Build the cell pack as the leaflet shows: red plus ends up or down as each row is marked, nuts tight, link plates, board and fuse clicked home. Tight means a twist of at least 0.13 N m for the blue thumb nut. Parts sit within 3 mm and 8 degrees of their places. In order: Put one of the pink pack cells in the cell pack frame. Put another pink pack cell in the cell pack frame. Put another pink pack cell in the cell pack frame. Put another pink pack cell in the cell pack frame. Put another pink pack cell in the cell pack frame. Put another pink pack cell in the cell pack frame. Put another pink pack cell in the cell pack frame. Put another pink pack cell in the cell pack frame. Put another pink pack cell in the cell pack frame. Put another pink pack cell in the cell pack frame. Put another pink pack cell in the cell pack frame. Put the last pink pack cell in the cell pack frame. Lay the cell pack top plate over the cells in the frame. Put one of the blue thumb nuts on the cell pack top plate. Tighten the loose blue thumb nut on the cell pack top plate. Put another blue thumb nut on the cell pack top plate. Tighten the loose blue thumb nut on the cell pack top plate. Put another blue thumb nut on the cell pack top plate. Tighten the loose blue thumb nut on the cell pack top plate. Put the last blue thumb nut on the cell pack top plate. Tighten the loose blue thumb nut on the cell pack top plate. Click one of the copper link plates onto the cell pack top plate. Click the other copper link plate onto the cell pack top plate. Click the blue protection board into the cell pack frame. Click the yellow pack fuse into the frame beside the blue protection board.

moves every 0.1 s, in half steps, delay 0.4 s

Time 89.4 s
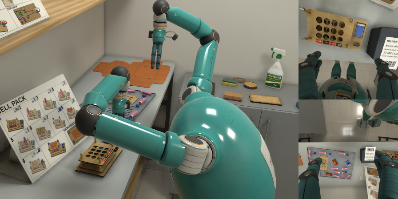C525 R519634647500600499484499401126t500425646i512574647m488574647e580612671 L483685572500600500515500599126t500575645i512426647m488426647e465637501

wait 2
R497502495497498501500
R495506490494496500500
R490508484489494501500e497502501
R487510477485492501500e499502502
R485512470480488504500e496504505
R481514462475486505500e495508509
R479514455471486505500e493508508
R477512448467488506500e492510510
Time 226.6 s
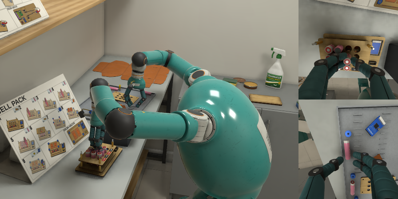C525 R495701669495600501406495533022t500480645i512519647m488519647e538658730 L464696563499600493528507596008t500513645i512489646m488487647e488636497

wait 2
R501508498499500502500
R501518498501498504500
R498526499503498505500
R498532499503498505500
R499532497501498504500
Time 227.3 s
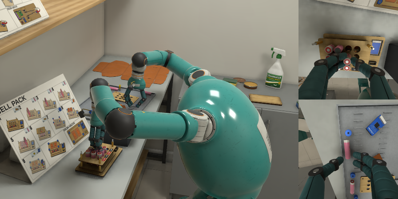C525 R496701669495600502406495533022t500480645i512519647m488519647e537658730 L464696563499600493528507596008t500513645i512489646m488487647e488636497

R500528500
R497522501
R496518501
R491512501
R489514503
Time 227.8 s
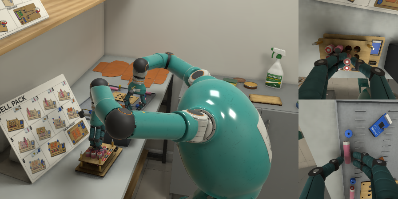C525 R495708669491600503405490531022t500480645i512519647m488519647e538662731 L464696563499600493528507596008t500513645i512489646m488487647e488636497

R489516503
R489518503t500501501
Rt500502501
Rt500503501
Rt500504501
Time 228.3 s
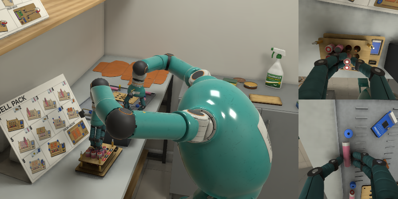C525 R495711669491600503405491531023t500479645i512519647m488519647e538663731 L464696563499600493528507596008t500513645i512489646m488487647e489636497

hold
Rt500505501
R489512503
R488508505t500505501
R488512505t500506500
R489516503t500508499
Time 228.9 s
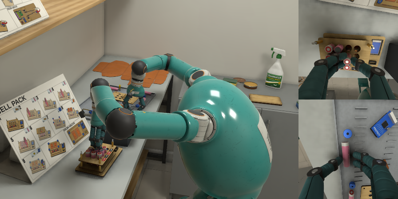C525 R494710669492600503405492531024t500478645i512519647m488519647e537663730 L464696563499600493528507596008t500513645i512489646m488487647e488636497

R491520503t500509499
R491520503t500508499
R497506501t500500499
Rt500499499
hold
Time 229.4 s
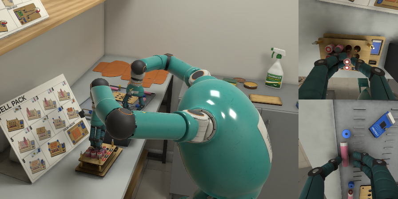C525 R493710669492600502405492530025t500477647i512519647m488519647e537663730 L464696563499600493528507596008t500513645i512489646m488487647e488636497

Rt500498500
Rt500503501i500496500m500495500
R499502502i500495500
R499500502m500494500
Rt500501500i500494500m500494500
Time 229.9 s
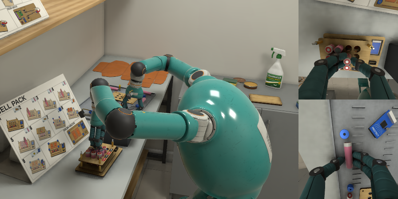C525 R492712670491600503405491531020t500482645i512519647m488519647e537664730 L464696563499600493528507596008t500513645i512489646m488487647e488636497

Rt500504499i500498499m500498499
Rt500508497i500496498m500496498
Rt500513495i500493497m500493497
R500500500500500500500i500493497m500493497
Ri500492497m500492497
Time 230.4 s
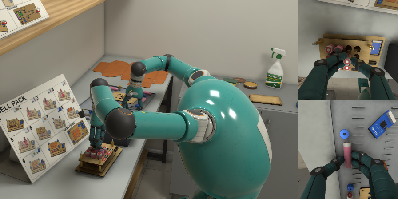C525 R493712670491600503405491531015t500482646i512515647m488515647e538664730 L464696563499600493528507596008t500513645i512489646m488487647e488636497

Rm500491497
hold
Rt500509496i500493497m500492497
Rt500504499i500497499m500497499
Rt500499500i500501500m500501500
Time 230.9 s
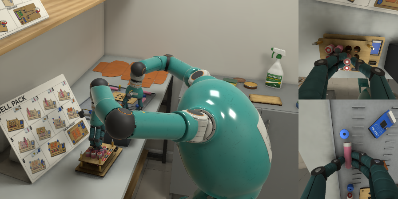C525 R492712670491600503405491531013t500484645i512515647m488515647e538664730 L464696563499600493528507596008t500513645i512489646m488487647e488636497

Rt500498500i500502500m500502500
Rt500497500i500503500m500503500
hold
Rm500503500
Rm500502500
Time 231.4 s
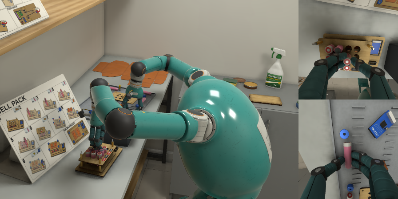C525 R493712670491600503405490531015t500484646i512515647m488515647e538664730 L464696563499600493528507596008t500513645i512489646m488487647e488636497

Rm500501500
Li500501500m500508497
hold
hold
R497502501
R495502503499500497500
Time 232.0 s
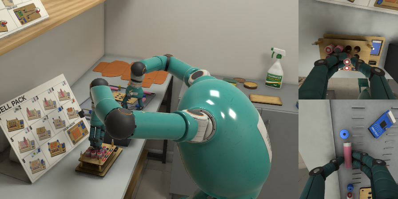C525 R493712670491600503405490531021t500481646i512518647m488519647e538664730 L464696563499600493528507596008t500513645i512489646m488487647e488636497

R493502502498500493500
R493502502499500491500
R493500502499500491500
R491500501498500493500
R493502502497500495500
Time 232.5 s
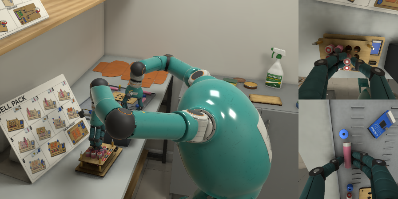C525 R492712670492600502405491531021t500480646i512518647m488519647e537664730 L464696563499600493528507596009t500513645i512489646m488487647e488636497

R496502501497500495500
Ri500501500
hold
hold
Ri500496500m500494499
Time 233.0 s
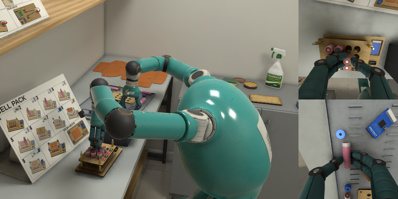C525 R490712670499600500405499531022t500480646i512518647m488519647e535665729 L464696563499600493528507596009t500513645i512489646m488487647e488636497

hold
Ri500495500
Ri500495500m500495500
R500500500i500494500
Ri500494499m500496500
Ri500494499m500498500
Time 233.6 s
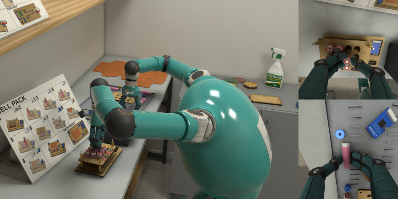C525 R490712671500600500405500531020t500479646i512517647m488515647e535665729 L464696563499600493528507596009t500513645i512489646m488487647e488636497

Rt500502499i500498499
Rt500507498i500496499m500497499
Rt500511496i500493497m500494497
Rt500511496m500493497
Rt500508497m500494497
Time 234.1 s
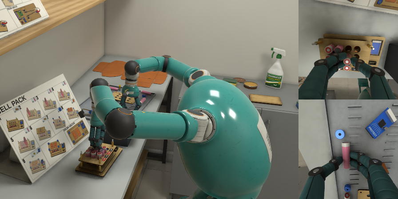C525 R490712671500600500405500531016t500479646i512512647m488511647e535665729 L464696563499600493528507596009t500513645i512489646m488487647e488636497

Rm500494498
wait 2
R500496500
R500490500497500501500
R499482502492500506500
R501474503482502509500
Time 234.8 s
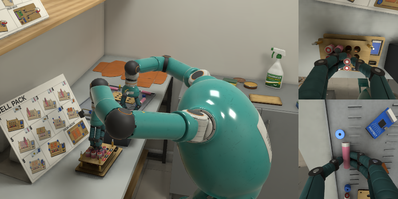C525 R490712671500600500405500531014t500480645i512511647m488511646e535665729 L464696563499600493528507596009t500513645i512489646m488487647e488636497

R503468503470504515500
R503464503458506520500
R502462501450506524500 Li500503499
R496462494447506527500t500510497i500493497m500493497
R488464486445506526500t500511497i500492497m500492497
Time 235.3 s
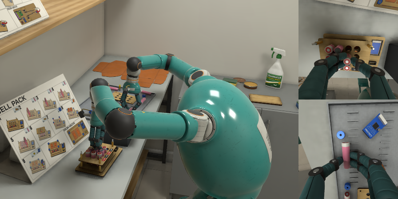C525 R490708670495599490405498532014t500480645i512511647m488511646e539663731 L464696563499600493528507596009t500513645i512489646m488487647e488636497

R482466479443506526500t500511496
R476466476443504526500i500491496e555464499
R473466472444504524500e532486500
R469468471444506524500e515530505
R471474472446504523500e506590513
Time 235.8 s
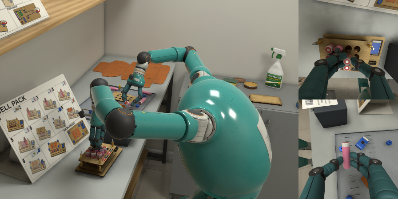C525 R488698668471580448409493540013t500481646i512511647m488511646e566654738 L464696563499600493528507596008t500513645i512489646m488487647e489636497

R482484486466502514500t500510497i500492497e503578509
Rt500507498i500494498m500494498e503534503
R501498498
R501498498500500500500
hold
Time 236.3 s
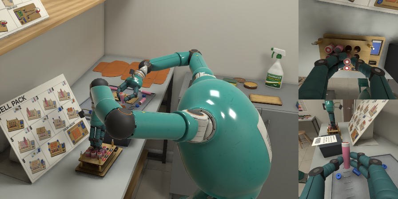C525 R481689660455539420412495547013t500481645i512511647m488511646e574658739 L464696563499600493528507596008t500513645i512489646m488487647e488636497

Re502486501
Re497466497
Re499462497
Re499470497
hold
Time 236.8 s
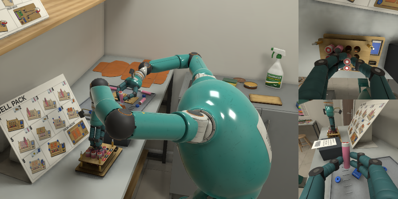C525 R480688660454536419412496548014t500480646i512511647m488511647e574662740 L464696563499600493528507596008t500513645i512489646m488487647e488636496

hold
hold
hold
R491496489495500503500 Lt500495498i500502499m500506498
R480494477488500505500e480556504 Lt500498499i500501500m500502499e499500502
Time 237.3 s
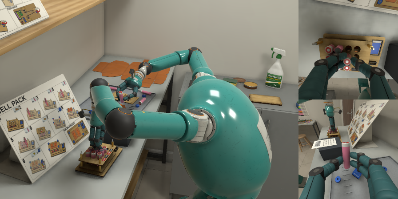C525 R480688660454537419412496548014t500480646i512511647m488511647e574655739 L464696563499600493528507596008t500513645i512489646m488487647e488636497

R463488459479502508500e462602500 Lt500501500i500499500m500499500
R449482443470502514500e443626488 L500498500t500502500i500498500m500498500
R441480437466502514500e432618476 L500488500t500503500i500496500m500497500
R445482438468500513500 L499476502t500504500i500495500m500496500
R459486453475500511500t500510497i500493497m500493497 L499460516t500511500i500486500m500488500
R472490470483502507500t500508497 L498448537
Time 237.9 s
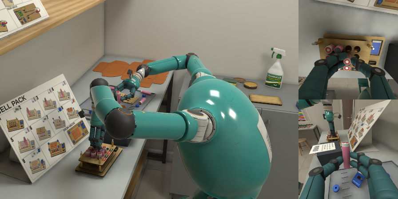C525 R476687655453528416413497549014t500480646i512511647m488511647e569667739 L464696563499600493528507596010t500514645i512489647m488486647e488636497

R487496487i500494497m500494497 L499448569m500492500
R497498497 L498454598m500497500
R500500500500500500500i500494498 L496456615e461468607
L497458619499500502500
L496458621
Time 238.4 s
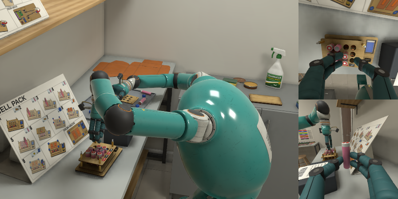C525 R463682640450501413413500550014t500480646i512511647m488511646e553691732 L464688567499600493528507596030t500524645i512478646m488476647e487633500

L497458619
L496458621
L496458621
L497460619
L497464613
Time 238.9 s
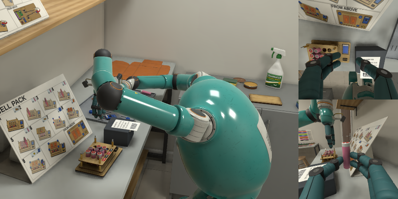C525 R462682640450500413413500550014t500480645i512511647m488511646e553692731 L463676597498600492528508596036t500527645i512474646m488474647e478626528

L498478592
L497492566
L496504537
L498510514
L499510502
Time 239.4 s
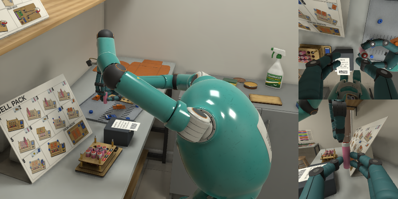C525 R462682640450500413413500550014t500480645i512511647m488511646e553692731 L462664629499600492528508596036t500527645i512474646m488474647e481622563

hold
hold
hold
L501502496t500496500i500505500m500506500
L504508493
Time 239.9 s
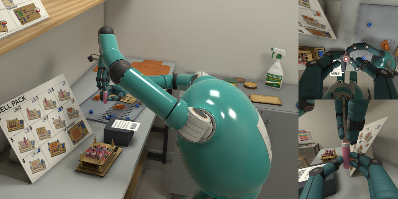C525 R462682640450500413413500550014t500480645i512511647m488511646e553692731 L462665639498600492528508596036t500527645i512474646m488474647e484624574

L504514495t500496500
L503516497t500496500i500505500m500506499e499496491
L501514498t500496500i500505500m500506499e499496496
L500510500t500496500i500505500m500505500e497504497
L500508500500502500500t500496500i500505500m500504500
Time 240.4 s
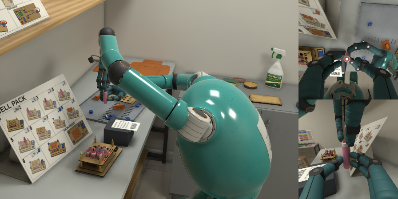C525 R462682640450500413413500550014t500480645i512511647m488511646e553692731 L462666638498600493528508596029t500524645i512477646m488478647e483624572

R500502500 L500506500t500496500i500505500m500504500
L500502500t500496500i500505500m500505500
Lt500496500i500505500m500505500
Lt500496500i500505500m500499500
Lt500501500i500505500
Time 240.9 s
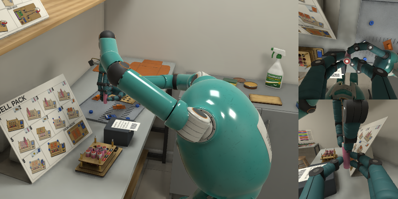C525 R462682640450500413413500550014t500480645i512511647m488511646e553692731 L462669638498600493529508595017t500518645i512484647m488484646e482624571

Lt500499499i500501499m500503499
Lt500495498i500503498m500508498
Li500503498m500506498
Lt500498500i500501500m500501500
Lt500502500i500499501m500497500
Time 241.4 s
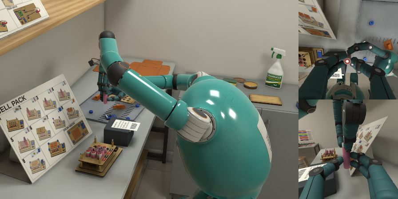C525 R462682640450500413413500550014t500481645i512511647m488511646e553692731 L462669638498600493529508595011t500516645i512489647m488485647e482624571

Lt500503500i500497501m500496500
Lt500505500i500496500m500495500
L502504501m500496500
L504508501t500501500m500498500
Li500498500
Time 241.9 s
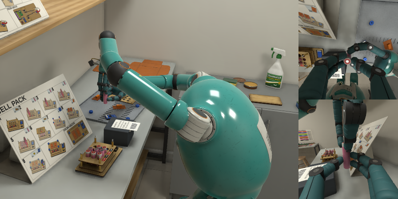C525 R462682640450500413413500550014t500481645i512511647m488511646e553692731 L462669638498600493529508595012t500516645i512488647m488485647e482624571

hold
hold
Lt500496500i500506500m500505500
hold
Lt500496501m500505500
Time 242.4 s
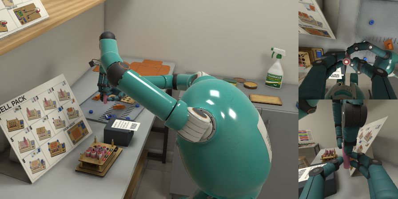C525 R463682640450500413413500550014t500480645i512511647m488511646e553692731 L463670638498600493529508595019t500519645i512484647m488481647e482625571

Lt500496500i500500499m500506499
Lt500500501m500506500
Lt500498499i500504499m500502499
Lt500494498i500508498m500503498
Lt500491496i500509497m500505497
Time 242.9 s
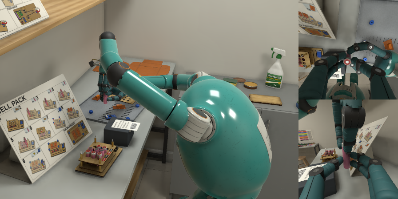C525 R463682640450500413413500550014t500480645i512511647m488511646e553692731 L463670638498600493529508595012t500515646i512488647m488486647e482625571

Li500507498
Lm500506498
Li500507498
hold
hold
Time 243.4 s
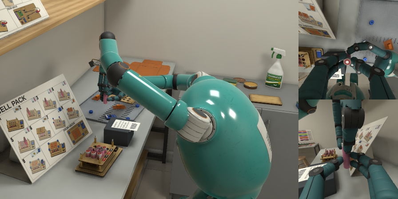C525 R463682640450500413413500550014t500480645i512511647m488511646e553692731 L463670638498600493529508595009t500514645i512489647m488487646e482625571

Rt500504499i500496499m500497499
Rt500501500i500499500m500499500
Rt500498500i500502500m500502500
Rt500497500i500503500m500503500
Ri500503500m500503500
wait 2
Rt500501500i500505500m500504500
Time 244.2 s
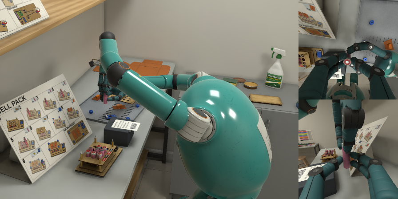C525 R463682640450500413413500550017t500479646i512513647m488512646e553692731 L463670638498600493529508595009t500514645i512489647m488487646e482625571

Rt500503500m500504500 L500500500
hold
R501500503m500502500 L499500497
R504500508 L498500493
R508500515501500503500 L493498483
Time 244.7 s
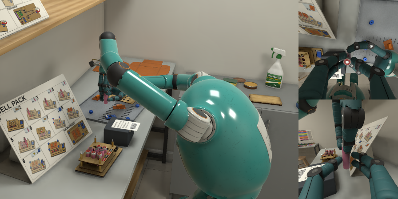C525 R462682640450500413413500550022t500477646i512517647m488516646e553692731 L463671638498600493529508595008t500514645i512489647m488487646e482625571

R513500523507500504500t500501499 L488496471
R522502535517498512500 L488496454
R531504548532496523500 L489498431
R538506559551492536500i500500499 L492498409
R542506566567488547500e553438526 L495496393
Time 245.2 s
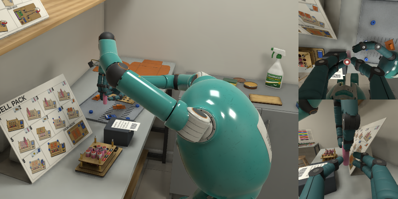C525 R464682642450501413413498550022t500480646i512519647m488519647e555692732 L462670635498600493529508595008t500514645i512489647m488487646e481625569

R544508571575482554500t500500501e552436521 L497498381498498499500
R546510572577474554500e548444514 L497498379t500491497i500508497m500507498
R546510572578468553500e541452509 L497498379t500490496i500509496m500508497
R545510574576460550500e534460505 L498500377e524504388
R544510571576454546500 L497502379e530506394
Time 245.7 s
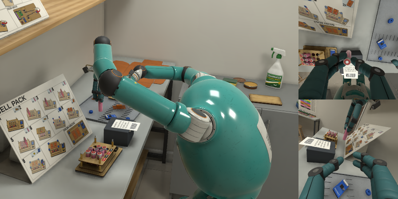C525 R474684658453524415418453532022t500480645i512519646m488519647e567682737 L459670612497600493529507596008t500514645i512489647m488487646e477624548

R544508571574448545500 L497498387e536506402
R545512574571442540500 L498510403t500491496i500508497m500506497
R545510574569436535500 L499514426t500493497i500506498m500505498
R545512574568432530500 L498522453
R545512574565428525500 L499530477
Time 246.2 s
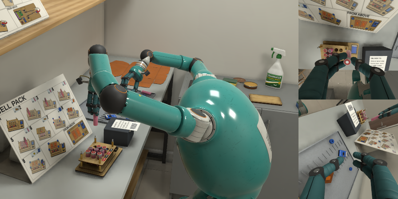C525 R486687677461560430452422460022t500480646i512519646m488519647e578670740 L459670579497600493528508596008t500514645i512490647m488488646e482625517

R542512571561424520500e500478500 L501536492
R537516562558420515500 L501538498
R531522548554416507500 L500538500
R521528532552414502500 L500532500
R511532518547418498500 L500524500
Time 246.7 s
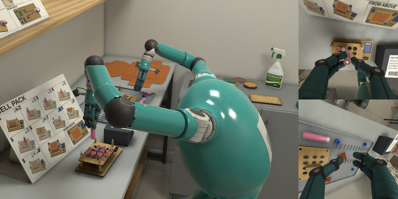C525 R500690698476587456516459410022t500480646i512519646m488519647e580669740 L458676565498600492528508596008t500514645i512489647m488488646e488629501

R503534505538426493500 L500516500
R500528500528442492500 L500510500
R500518500519460494500
R501510498511478497500
R499504497504492499500
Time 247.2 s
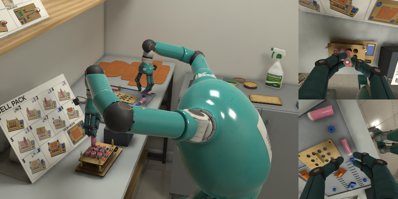C525 R506698708495599488580498441022t500480646i512519646m488519647e578660740 L459684565498600492528508596008t500514645i512489647m488488646e487633500

hold
hold
hold
R498506499 L500500500
R499514497 L499502502
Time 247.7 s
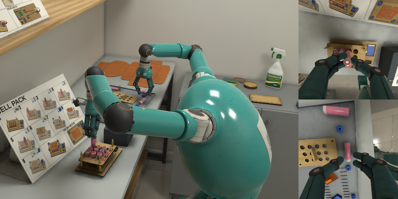C525 R506701708500600500593500464022t500480646i512519646m488519647e574651738 L459685565498600492528508596008t500514645i512489647m488488646e487633500

R498524493500498500500 L499506502502500501500
R497530491 L500510500
R494530492499498502500 L500510500501500503500
R497530495 L499510502
R499526497 L500510500502500501500
R500522500 L500510500
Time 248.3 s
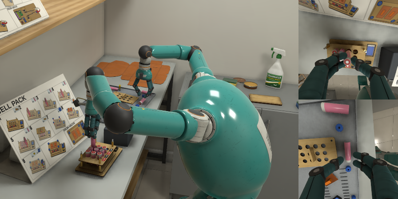C525 R506704707500600500593500464022t500480646i512519646m488519647e573653739 L459686565498600493528508596008t500514645i512489647m488488646e487633500

R500518500 L500506500
R500512500 L500504500
R500506500
L500502500
Ri500500501
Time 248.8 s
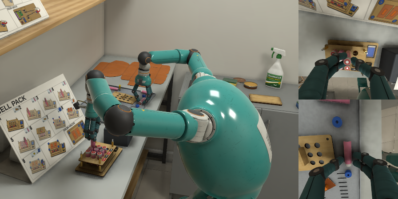C525 R505712706500600500594500465022t500480646i512519646m488519647e572658739 L458689565497600494528507596008t500514645i512489647m488488646e487635499

hold
Rt500505500i500497501m500497501 L499500502
R500504500t500506499i500496500m500496500 L499508502
R500502500i500495500m500495500 L499518502
R497502501t500501500i500495500m500495500 L500526500e500500500
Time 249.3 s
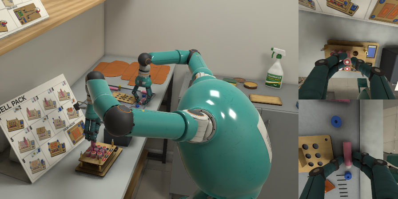C525 R505713706499600500594501465022t500480646i512519646m488519646e572658739 L459689565497600494528507596008t500514645i512489647m488488646e487635499

Ri500498500m500499500 L500530500e500500500
Rt500505499i500497499m500496499 L497524501500500500500e498506499
Rt500510496i500495498m500494497 L498516499
R497502501500500500500t500512495i500493497m500491497 L500506500
Ri500492497
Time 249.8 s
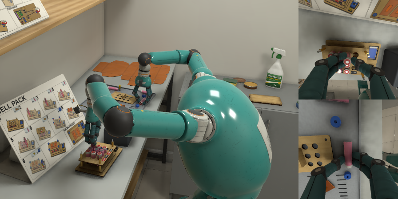C525 R506712706500600500594500465016t500484646i512517647m488517647e572658739 L459693565497600494528507596008t500514645i512489647m488488646e487635499

Ri500491497m500490497
R500502500
Lt500494498i500505498m500504499
R500498500 Lt500498499i500502499m500501499
R500490500497504501500 Lt500501500i500499500m500499500
R499476502492518504500 Lt500502500i500498500m500498500
